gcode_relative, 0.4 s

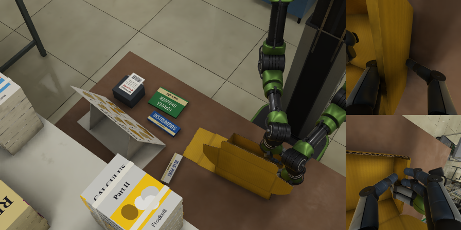R 471 113 105, -19 47 -86, -32 80 50, 9, tips 0 -21 145, 12 10 145, -12 1 141. L 521 143 25, 4 -39 -92, -9 92 -39, 3, tips 0 12 142, 12 -8 146, -12 -7 145. Base. Camera 1323 249 1730, -40 -34 -85, -61 79 -3

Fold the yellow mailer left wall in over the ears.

T1 G91 G1 X-13.2 Y-58.8 Z23.6 A0.1 B0.0 C-0.2 S22.2
T1 M100 (index) 0.0 3.8 1.0
T1 M100 (middle) 0.0 20.0 7.0
T2 G91 G1 X-2.0 Y24.0 Z0.7 A0.0 B0.0 C0.0 S0.0
